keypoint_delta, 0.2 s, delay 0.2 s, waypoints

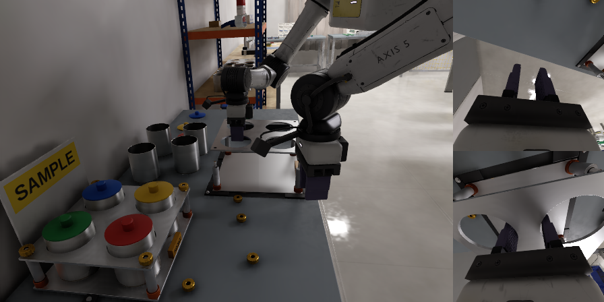R 19 343 861, 0 100 0, 15 0 99, 44. L 143 292 452, 0 100 0, 0 0 100, 29. Base. Camera 471, -2 42 91, 100 5 0

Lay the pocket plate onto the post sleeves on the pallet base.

R497498487502501508499501489 L500500501499500500501500500 B500500500
